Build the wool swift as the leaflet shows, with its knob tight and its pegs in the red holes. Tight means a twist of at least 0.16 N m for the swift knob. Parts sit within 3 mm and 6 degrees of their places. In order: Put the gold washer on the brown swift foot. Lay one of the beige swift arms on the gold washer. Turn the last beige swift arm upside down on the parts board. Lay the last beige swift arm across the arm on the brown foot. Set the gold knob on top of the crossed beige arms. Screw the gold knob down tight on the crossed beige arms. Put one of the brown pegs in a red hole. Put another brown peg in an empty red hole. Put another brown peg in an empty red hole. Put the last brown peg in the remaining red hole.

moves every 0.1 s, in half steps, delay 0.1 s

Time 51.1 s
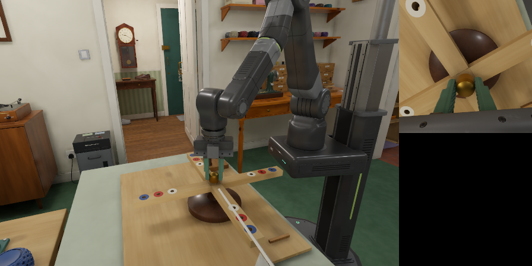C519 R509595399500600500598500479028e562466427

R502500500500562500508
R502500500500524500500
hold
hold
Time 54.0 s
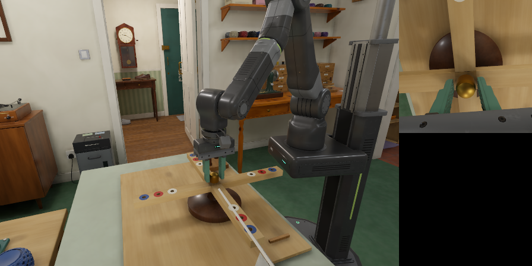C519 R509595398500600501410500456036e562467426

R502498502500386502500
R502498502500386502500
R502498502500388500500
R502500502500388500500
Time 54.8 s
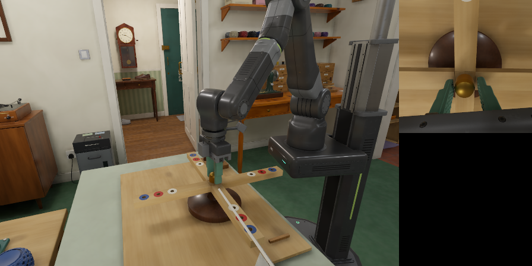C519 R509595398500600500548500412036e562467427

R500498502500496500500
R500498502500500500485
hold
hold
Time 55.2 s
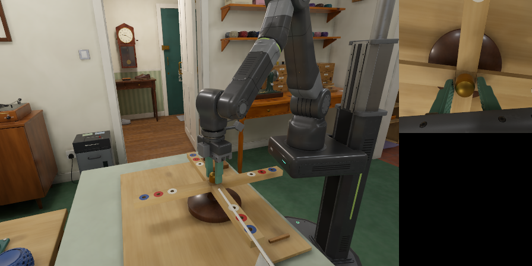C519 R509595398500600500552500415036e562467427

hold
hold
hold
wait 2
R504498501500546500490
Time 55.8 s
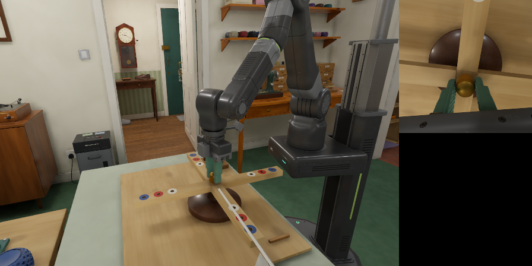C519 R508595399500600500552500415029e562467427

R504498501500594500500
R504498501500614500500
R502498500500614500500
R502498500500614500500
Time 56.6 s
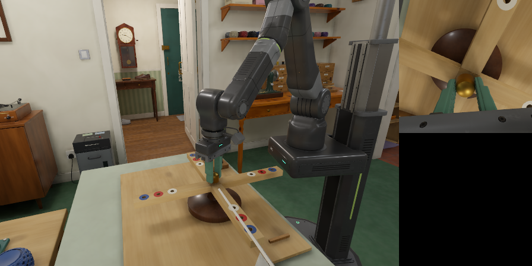C519 R508596399500600500434500425029e562467427

R502498500500616500500
R502498500500616500500
R502498498500614500500
R502498498500614500500
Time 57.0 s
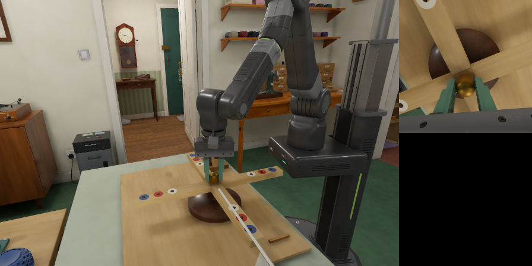C519 R508596399500600500400500499029e562467427

R502498500500616500500
R502498500500616500500
R502498500500614500500
R502498500500614500500
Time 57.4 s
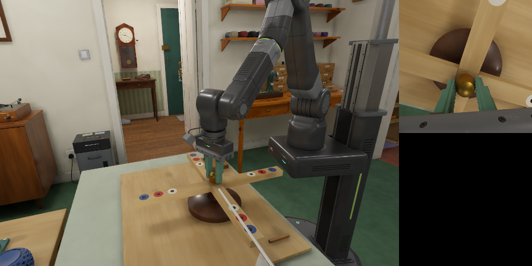C519 R509596399500600501440500580029e562467427

R502498500500614500500
R502498500500614500500
R502498500500614500500
R502498500500616500500
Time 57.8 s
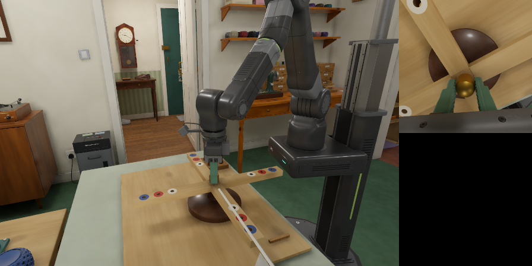C519 R509596399500600500519500598029e562467427

R502498500500614500500
R502498500500614500500
R502498500500614500500
R502498500500614500500
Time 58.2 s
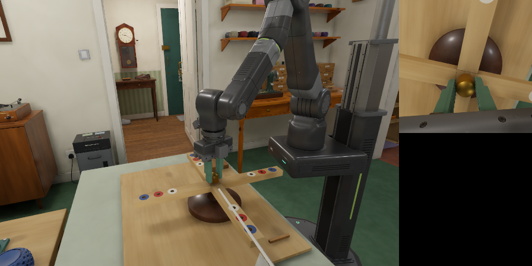C519 R509596399500600500580500560029e562467427

R502498500500614500500
R502498500500614500500
R502498500500606500514
R502498500500568500508
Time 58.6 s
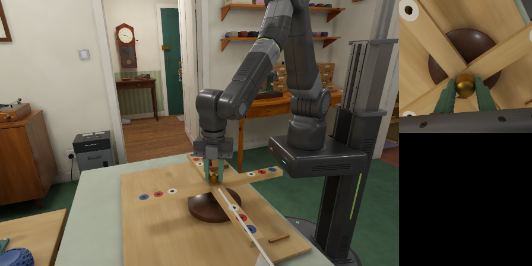C519 R508596399500600500595500470029e562467427

hold
hold
hold
hold
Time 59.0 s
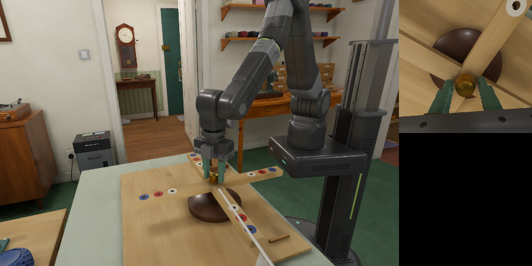C519 R509596398500600500582500443043e562467427

hold
hold
R502498502500454500500
R502498502500408500500
R502500502500388500500
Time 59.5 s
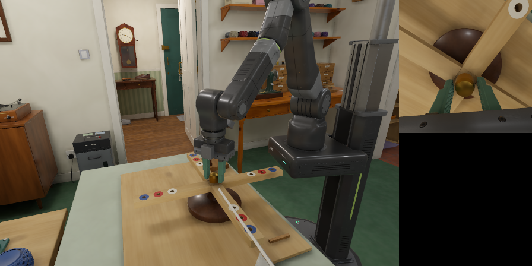C519 R509596398500600500589500454037e562467427

R502500502500386500500
R502498502500386500500
R502498502500386500500
R502498502498388500500
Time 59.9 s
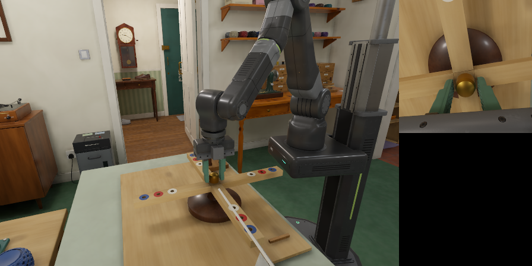C519 R509596398500600500594500535037e562467426

R502498502498388500500
R502498502500386500500
R502498502500386500500
R502498502500386500500
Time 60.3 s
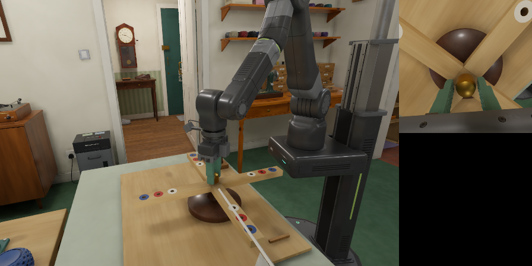C519 R509596398500600500537500593037e562467427

R502498502500386500500
R502498502500386500500
R502498502500388500500
R502498502500388500500
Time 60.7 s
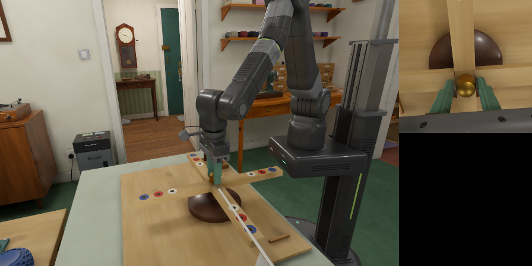C519 R509596398500600500466500594037e562467426

R502498500500386500500
R502498500500386500500
R502498502500386500500
R502498502500386500500
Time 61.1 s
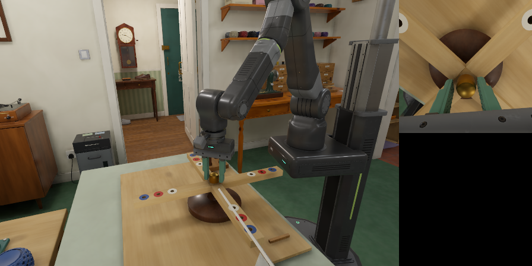C519 R509596398500600501404500528037e562467426

R502498502500386500500
R502500502500388500500
R502500502498388500500
R502498502498386500500
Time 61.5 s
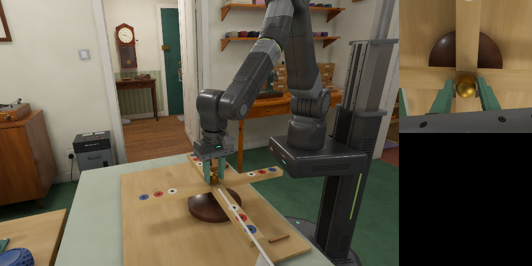C519 R509596398500600501410500456037e562467426

R502496502500386500500
R502498502500386500500
R502498500500386500500
R500498502498386500500
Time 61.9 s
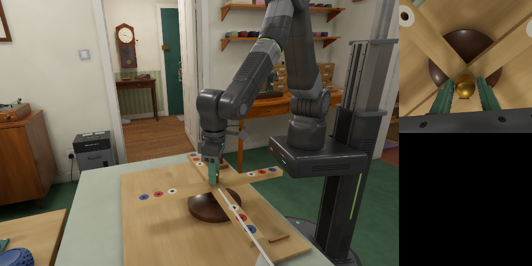C519 R509596398500600500482500402037e562467426

R502498502498394500500
R502500502500434502500
R502498500500476502500
hold
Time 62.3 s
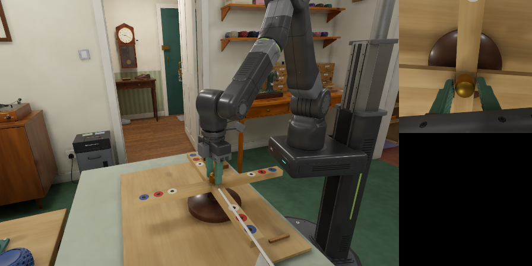C519 R509596398500600500550500413037e562467427

R502498502500500500485
hold
hold
hold
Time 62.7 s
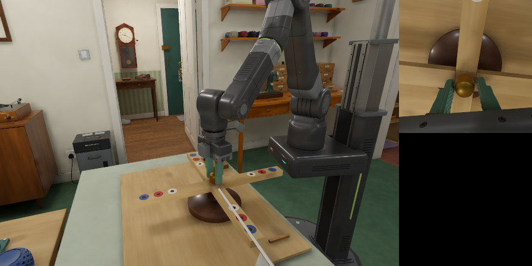C519 R509596399500600500551500414029e562467427

hold
R502498500498500500492
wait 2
R502498500500546500490
R502500500500594500500
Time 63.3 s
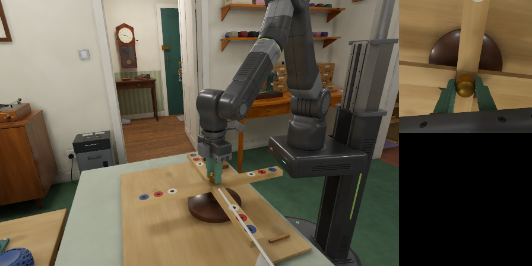C519 R508596399500600500548500413029e562467427

R502500500498614500500
R502500500500614500500
R502500500500614500500
R502500500500614500500
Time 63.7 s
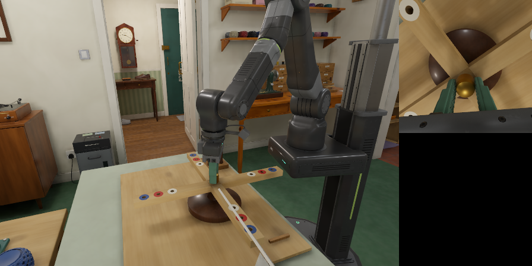C519 R508596399500600500470500405029e562467426

R502500500500614500500
R502500500500614500500
R502500500500614500500
R502500500500614500500
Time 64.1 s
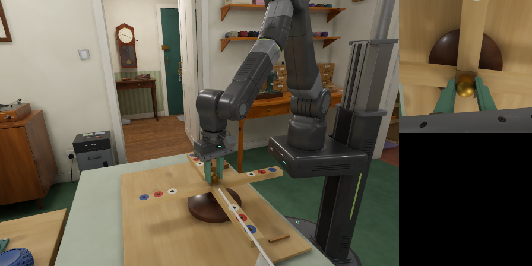C519 R509596399500600500409500459029e562467426

R502500500500614500500
R502500500500614500500
R502500500500614500500
R502500500500614500500
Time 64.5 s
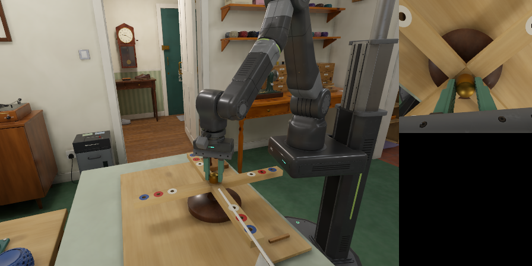C519 R509596399500600500408500540029e562467426

R502500500500614500500
R502500500500614500500
R502500500500614500500
R502500500500614500500
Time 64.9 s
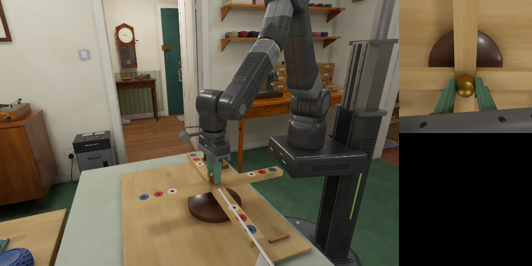C519 R509596399500600500468500595029e562467427

R502500500500614500500
R502500500500614500500
R502500500500614500500
R502500500500614500500
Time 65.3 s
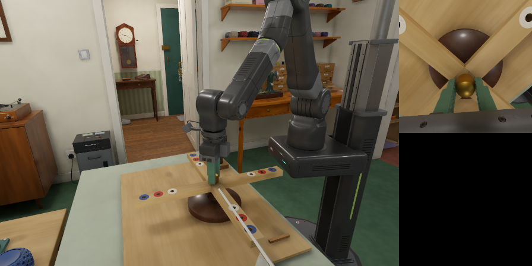C519 R509596399500600500549500587029e562467427

R502500500500614500500
R502500500500614500500
R502500500500614500500
R502500500500614500500
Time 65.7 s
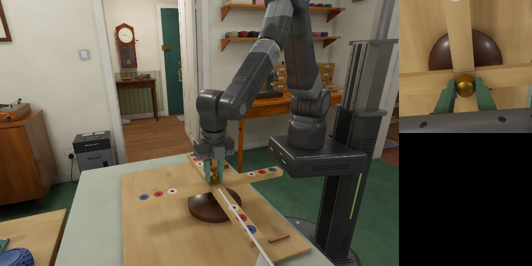C519 R509596399500600500598500522029e562467427

R502500500500614500500
R502500500500606500515
R502500500500568500508
R502500500500526500500
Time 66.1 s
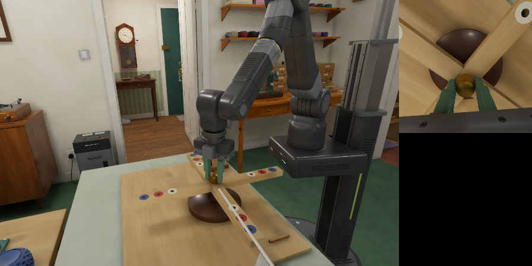C519 R508596399500600500585500447029e562467426

hold
hold
hold
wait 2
R502498502498454500500
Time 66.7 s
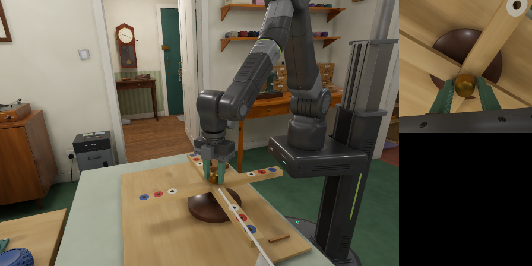C519 R509596398500600500582500443037e562467426

R502498502498408500500
R502498502500388500500
R502498502500386500500
R502498500500386500500
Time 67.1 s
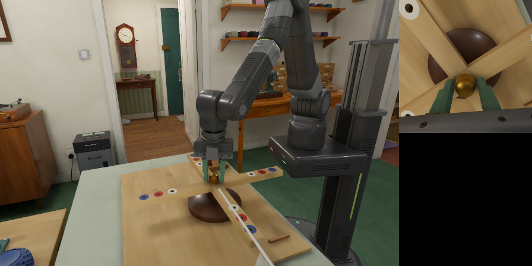C519 R509596398500600500600500493037e562467426

R502498502500386500500
R502498502500386500500
R502498502500386500500
R502498502500386500500
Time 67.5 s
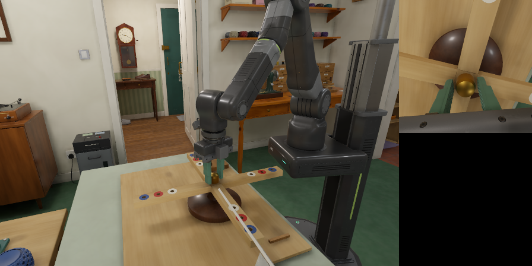C519 R509596398500600500572500570037e562467426

R502498502500386500500
R502498502500386500500
R502498502500386500500
R502498502500388500500
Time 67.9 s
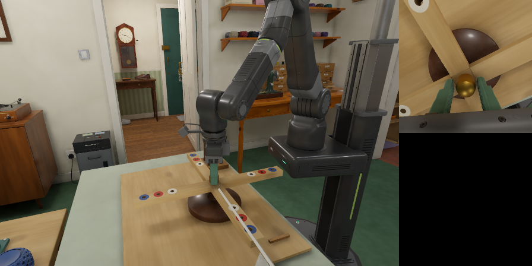C519 R509596398500600500496500600037e562467426

R502500502500388500500
R502500500500386500500
R502498500500386500500
R502498502500386500500
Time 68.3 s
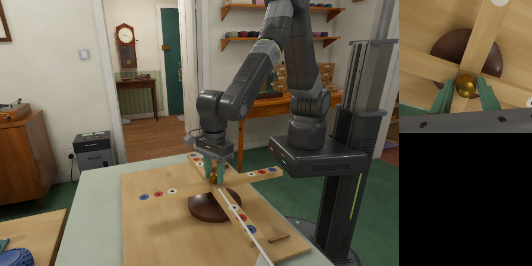C519 R509596398500600500423500564037e562467426

R502498502500386500500
R502498502500386500500
R502498502500386500500
R502498502500386500500
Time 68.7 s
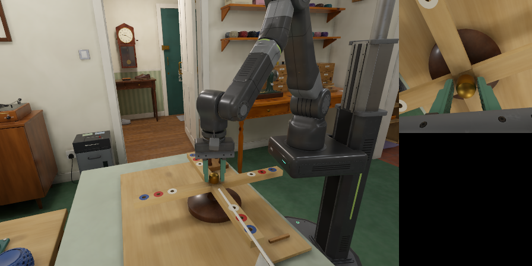C519 R509596398500600500401500486037e562467426

R500498502500386500500
R500498502500388500500
R502498502500388500500
R502498502498386500500
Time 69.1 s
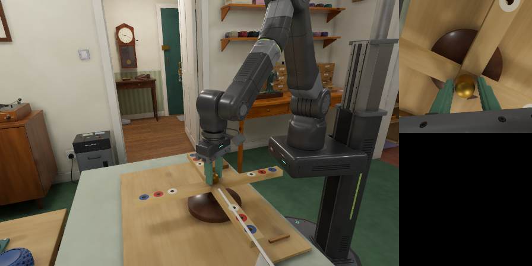C519 R509596398500600500444500417037e562467426

R502498502498386500500
R502498502500386500500
R502498500500394500500
R502498500500432500500
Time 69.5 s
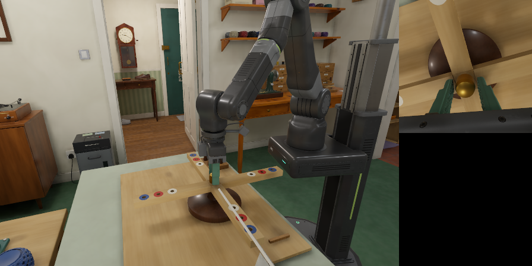C519 R509596399500600500524500403037e562467426

hold
hold
R502500502498500500485
hold
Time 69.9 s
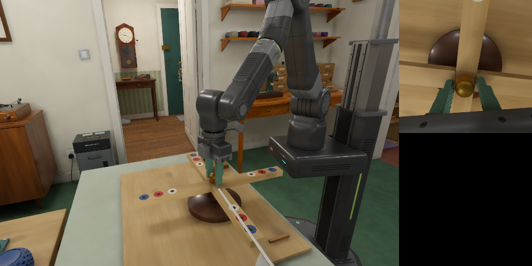C519 R509596398500600500552500415037e562467426

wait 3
R502498500500500500492
hold
hold
R502498500500548500490
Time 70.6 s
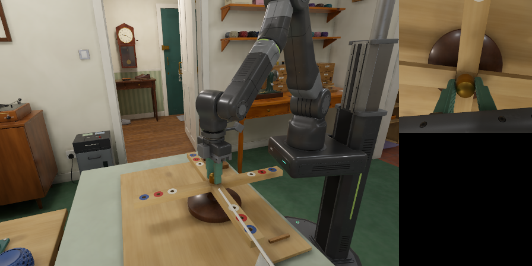C519 R508596399500600500552500415029e562467426

R502498500500594500500
R502498500500612500500
R502498500500614500500
R502498500500616500500
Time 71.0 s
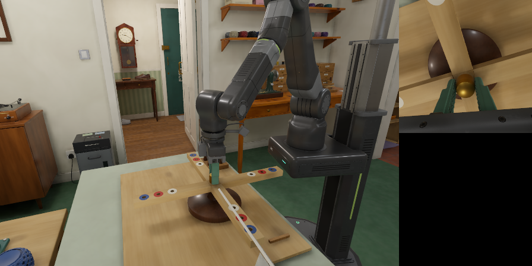C519 R508596399500600500502500400028e562467426

R502498500502616500500
R502498500502616500500
R502498500500614500500
R502498500500614500500
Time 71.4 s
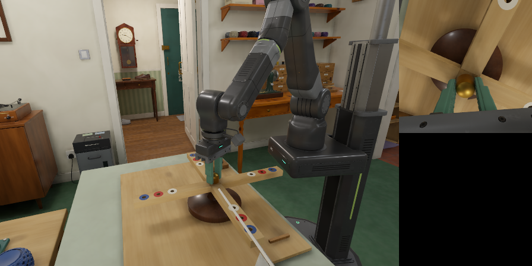C519 R508596399500600500426500432028e562467426

R502498500500616500500
R502498500500616500500
R502498500500614500500
R502498500500614500500
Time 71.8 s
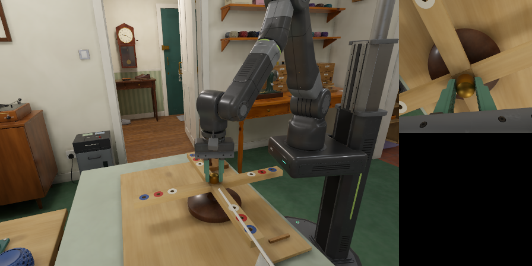C519 R509596399500600500400500509028e562467426

R502498500500616500500
R502498500500616500500
R502498500500616500500
R502498500500614500500
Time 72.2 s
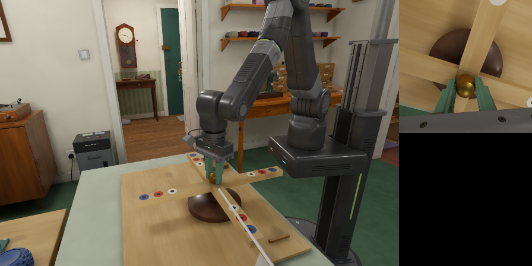C519 R509596399500600500440500580028e562467426

R502498500500614500500
R502498500500616500500
R502498500500616500500
R502498500500616500500
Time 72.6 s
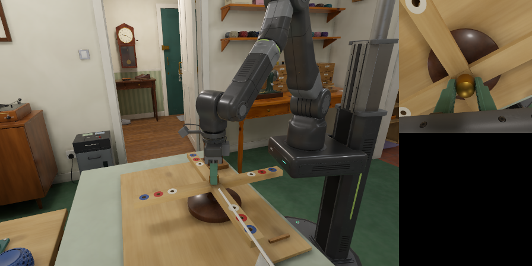C519 R509596399500600500509500600028e562467426

R502498500500614500500
R502498500500614500500
R502498500500616500500
R502498500500616500500
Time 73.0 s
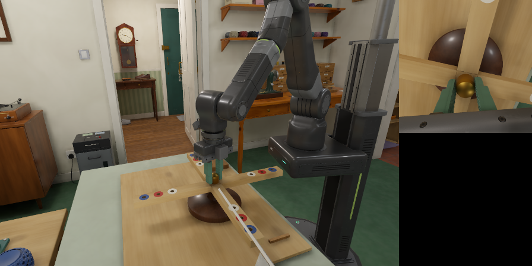C519 R509597399500600500586500552028e562467426

R502498500500616500500
R502498500500614500500
R502498500500606500515
R502498500500568500508
